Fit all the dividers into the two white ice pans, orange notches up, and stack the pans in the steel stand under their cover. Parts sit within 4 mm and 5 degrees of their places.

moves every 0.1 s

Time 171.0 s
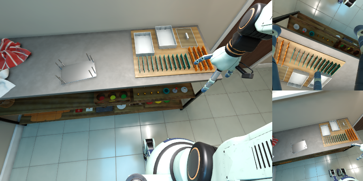C565 R586617322500600501400500497142t500418647i571541647m429541647e560506254

hold
R500496501
R500489502e500490500
R500485501501500500500e501482502
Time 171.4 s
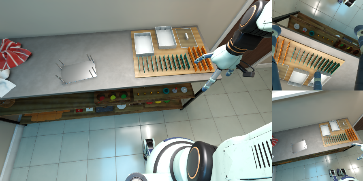C565 R586616323500600502400500497142t500418647i571541647m429541647e560507255

R500488502e502481503
R500498500499500500500e502491503
R500501497
hold
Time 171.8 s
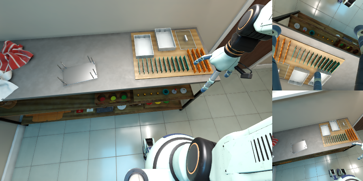C565 R585618322500600501400500497142t500418647i571541647m429541647e560506255

R500498498500500500500
hold
hold
B504503501
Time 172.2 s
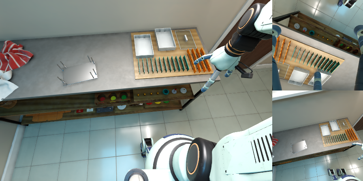C565 R585618322500600501400500497142t500418647i571541647m429541647e560506255

B512510505
B522517508
B530524511
B536529513
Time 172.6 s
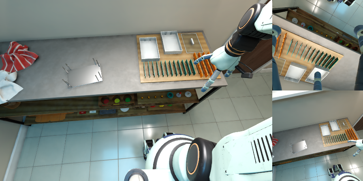C565 R585618322500600501400500497142t500418647i571541647m429541647e562506253

B539532515
B538531515
B536529514
B531525512
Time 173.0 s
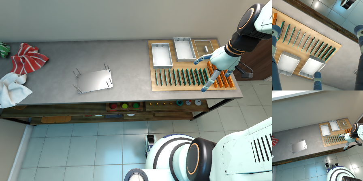C565 R586618322500600501400500497142t500418647i571541647m429541647e561506255

B524519509
B514512506
B505504502
hold
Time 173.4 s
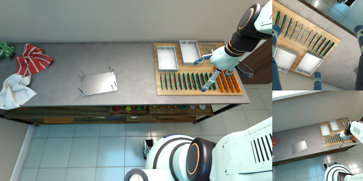C565 R586618322501600501400501497142t500418647i571541647m429541647e561506255

hold
hold
hold
hold
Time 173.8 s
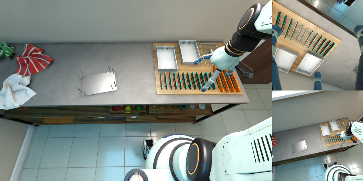C565 R586618322500600501400500497142t500418647i571541647m429541647e561506255

hold
R500500501t500501500i499500500m501500500
R499503506t500512500i490494500m510494500
R498507513
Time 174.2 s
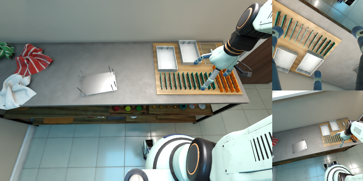C565 R585619324500600501400500497132t500426647i564537647m436537647e561506256

R497514525t500510499i491495499m509495499
R495519536t500507499i491495499m509495499
R494522542t500506500i490494500m510494500
R494523544t500505500i490494500m510494500
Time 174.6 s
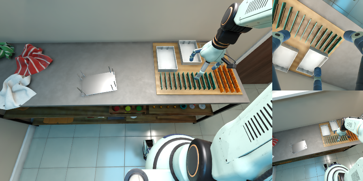C565 R583627340500600500400500497108t500436647i553530647m447530647e564511271

R493523544t500506500i489494500m511494500
R493524544501501500500t500507500i490494500m510494500
R494524545t500508500i490494500m510494500
R494523545t500509500i490494500m510494500
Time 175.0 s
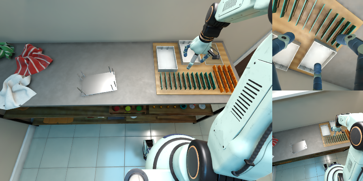C565 R580637360500600500400500498083t500445646i540523647m460523647e566521290

R494523545t500509500i490494500m510494500
R494523544t500509500i490494500m510494500
R494524544500501500500t500512500i490494500m511494500
R494524544t500512500i489494500m511494500
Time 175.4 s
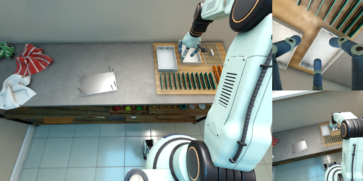C565 R577646377500600499400500498059t500456647i530517647m470517647e566535307

R494525544t500512500i489494500m511494500
R494526542t500512500i495497500m505497500
R495531535t500512500i495497500m505497500
R497533526t500512500
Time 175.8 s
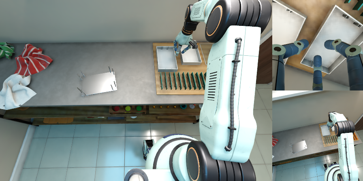C565 R575659394500600499400500499035t500471647i521512647m480512647e565554320

R498528515t500506498i489494496m511494496
R499519505t500504500i499499500m501499500
R500509501
Rt500501501
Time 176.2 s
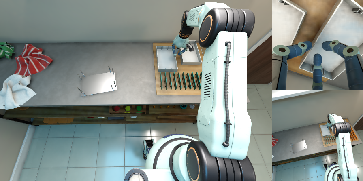C565 R574668398500600500400500498024t500479646i517510646m483510646e565562324

hold
Rm499501500
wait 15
R501510499
R502520499
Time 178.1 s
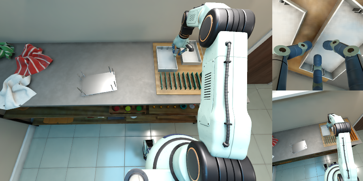C565 R574669398500600500400500498026t500479647i518510647m482511647e565563324

R502521500
R501516501
R500512500
R500507499t500505500i495498500m504497500
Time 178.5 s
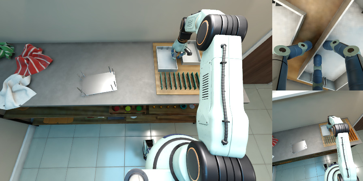C565 R575677398500600500400500499026t500479647i518510647m482511647e566568326

R500504499
Rt500505500i495497500m505497500
Rt500505500i495497500m505498500
Rt500505500i495497500m505498500
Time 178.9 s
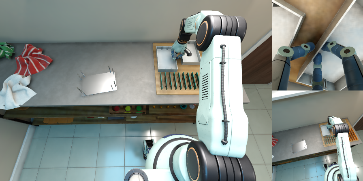C565 R575678398500600500400500499015t500485647i513508647m486508647e566568326

Rt500505500i495497500m505497500
Rt500505500i494497500m505497500
Rt500501500i499499499m505497500
Rm506496499
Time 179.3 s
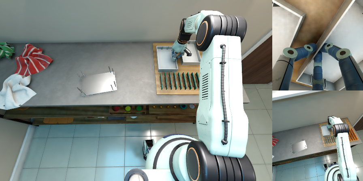C565 R575678398500600500400500498005t500489647i508506648m491506648e566568326

Rt500507497i491494495m508494495
R500499500t500519490i478486485m519488485
R500493500t500528481i468481472m530482471
R500483500t500529479i468480469m532481468
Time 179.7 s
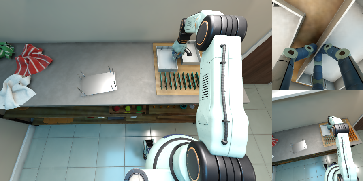C565 R575677398500600500400500498000t500491647i505504646m495504646e566567325

R500469500i468480469
R499456500
R497452499t500527481
R493454496500502501500
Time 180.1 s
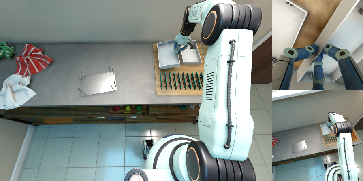C565 R574660398501600500400501498000t500493645i505505646m495505646e565557321

R481466489502507501500
R467478482503512501500
R458489477503515502500
R454496475503516502500
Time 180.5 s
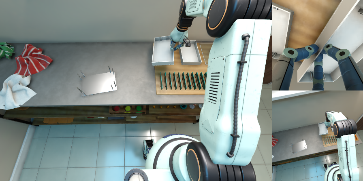C565 R561649391499600505401499515000t500493645i505505646m495505646e559543313

R454499474504516502500
R454499474504516503500
R455499474503516503500
R455499474503516503500
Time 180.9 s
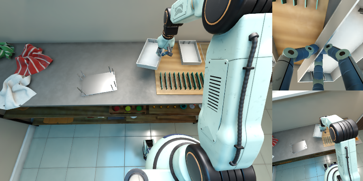C565 R541649379498599511408494538000t500493645i505505646m495505646e550533305

R454499474504516503500
R454500474504516504500
R454500474503516504500
R454499474503516504500
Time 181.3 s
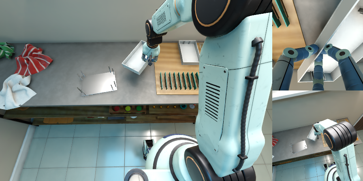C565 R520649368497598517420487559000t500493645i505505646m495505646e541528297

R454499475504516505500
R454499475504516505500
R454500474503516505500
R454500474503516505500
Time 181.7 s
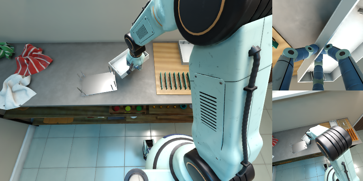C565 R500649357495597524438479576000t500493645i505505646m495505646e532525290

R455499474503515506500
R454499475504515506500
R455500475504516506500
R455500474503516506500
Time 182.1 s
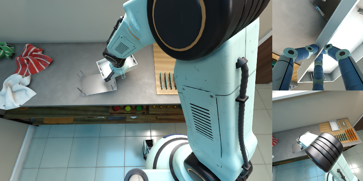C565 R479649345494595530459470586000t500493645i505505646m495505646e523525284

R456501475503515507500
R460503478503513506500
R474508485502509504500
R487511493501505503500
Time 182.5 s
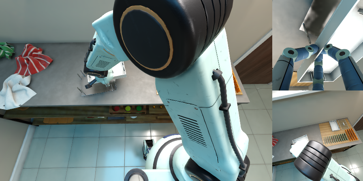C565 R463651336493594534478465591000t500493645i505505646m495505646e514527280

R496508498
hold
hold
R500499500501500500500
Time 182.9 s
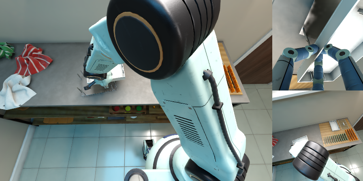C565 R462653335492594534480465591000t500493645i505505646m495505646e512528281

R500499500
R496500499
R490500498499500500500
R479501497498500500500
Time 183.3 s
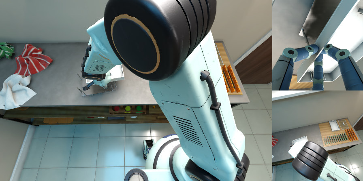C565 R460653335492594534480465592000t500493645i505505646m495505646e511529281

R467503495498500500500
R464504494497500500500
R468506495497500500500
R478510497
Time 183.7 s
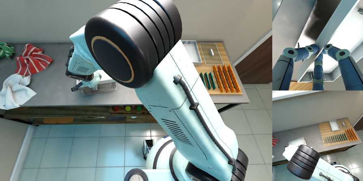C565 R447655333493595530480469593000t500493645i505505646m495505646e503535281

R490514499
R497518499
R500522500
R500525500500500500500
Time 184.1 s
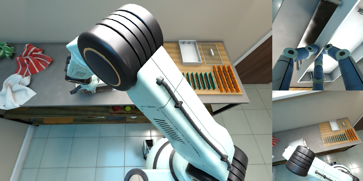C565 R443663332493595530480470593000t500493645i505505646m495505646e498541283

R500528500
R500529500
R500525500
R500518500
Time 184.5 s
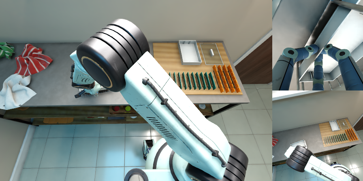C565 R443676332493595529480470593000t500493645i505505646m495505646e494548286

R500511500
R500505500
hold
hold
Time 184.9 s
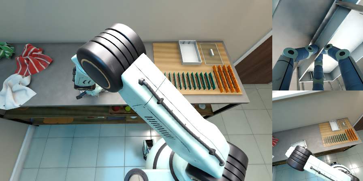C565 R443679332493595529480470593000t500493645i505505646m495505646e493550286

Rt500523484i471481473m528481473
Rt500509493i486489487m513490487
Rt500493500i506501498m494501498
Rt500487502i513505501m487505501
Rt500487502i513505502m488505502
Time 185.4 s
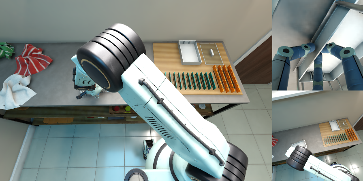C565 R443679332493595529481470593015t500483646i512508645m487508646e493551286

R500499500i511504502m490504502
Rt500498500i504502501m496502500
R500498500t500503500i499500500m501500500
R500492500t500508497i490495496m510494496
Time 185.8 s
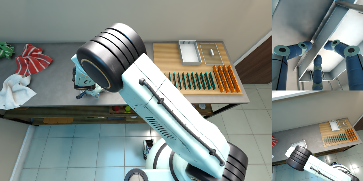C565 R443678332493595529480470593026t500479647i518511647m482511646e493550286

R501483500t500504500i496498500m504498500
R503469500t500508497i490494495m510494495
R509459501499498499500t500499502i502501502m498501502
R525463503499496498500t500505498i493496497m507496497
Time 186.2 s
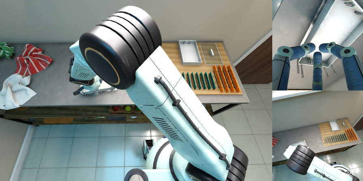C565 R445666332493595529479470593009t500486645i510506644m490506644e499541284

R541474505499494497500t500497502i505503503m495503503
R550486506498492497500i504502502
R553495506498491497500
R554499506498491496500
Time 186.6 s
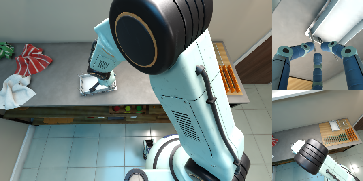C565 R468658335493596526466473590017t500484647i514508646m486508647e512530284

R555500506498491496500
R555500505498491497500
R555500506498491497500
R554500506498491497500
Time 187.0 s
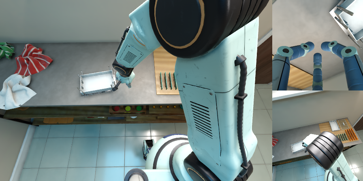C565 R492658338494597523452477585017t500483647i514508646m485508647e525525287

R554500506498491497500
R554500506498491497500
R555500506498490497500
R554500506498490497500
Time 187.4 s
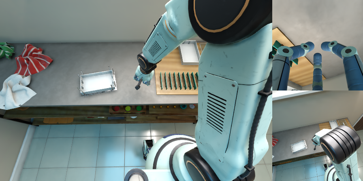C565 R516658341494598520440481577017t500483647i514508646m485508647e537522289

R554500506499490497500
R555500506499490497500
R554500506498490497500
R554500506498490497500
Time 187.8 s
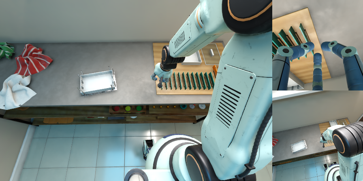C565 R541658343495598517428485568018t500483647i514508646m485508647e549521290

R554500506498490497500
R554500506498491497500
R555501506498491497500
R554501506498490498500
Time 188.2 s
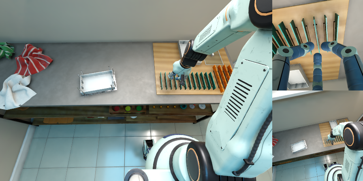C565 R565658346496599513419489558018t500483647i514508646m485508647e560522292

R554500506499490498500
R555500506499490497500
R554501506498490497500
R554500506498490498500
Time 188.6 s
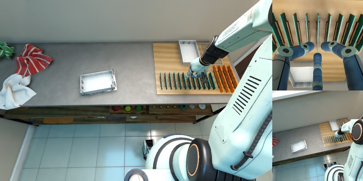C565 R586658348497599511412492546018t500483647i514508646m485508647e572525295

R554500506498491498500
R555500506498491498500
R554501506498491498500
R554501506499491498500
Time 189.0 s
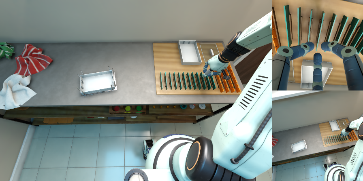C565 R613658351497600507405495532018t500483647i514508646m485508647e584531297

R554500506499490498500
R555500506498490498500
R554501506498491498500
R554501506498491499500
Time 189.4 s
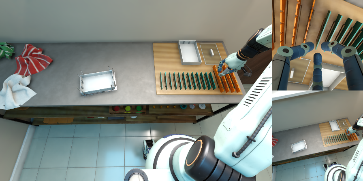C565 R638659354498600503402498517018t500483647i514508647m485508647e596539299

R554501506499491499500
R554503506499491499500
R552508506498491498500
R544520505499492498500
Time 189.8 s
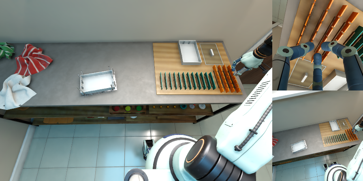C565 R659660356499600501400499505018t500483647i514508647m485508647e608553302

R535529504499494499500
R520528502
R506521502501499499500
R500511501501499499500
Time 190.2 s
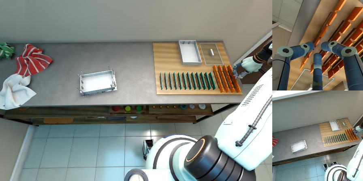C565 R668672357499600500400499499018t500483647i514508647m485509647e615566304

R499504500
hold
hold
R500505499
R500510498501500499500
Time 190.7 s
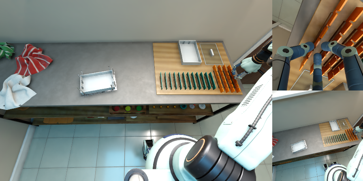C565 R669673357500600500400500498018t500483647i514508647m485508647e615567304

R500512498
R500511499t500506500i496498500m505497500
R500507500
R499503500t500506500i496497500m505497500
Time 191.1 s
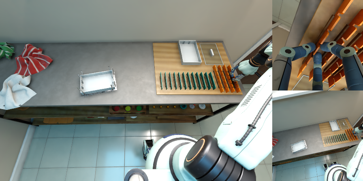C565 R669677357500600501400500498013t500486647i513507647m487507647e616569305

Rt500506500i496497500m505497500
R500500500t500501500i495497500m505497500
Rt500500499i500500499m506496499
Rt500508496i493495496m508495495
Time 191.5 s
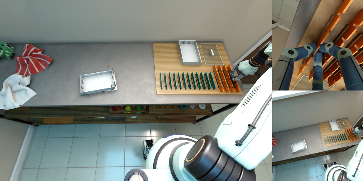C565 R668677357500600501400500498005t500489648i509506648m492506648e616569305

Rt500521489i481488486m519488485
R500499500t500529482i470482474m529482472
R500492500t500530479i469481470m531480469
R499483500i470481471
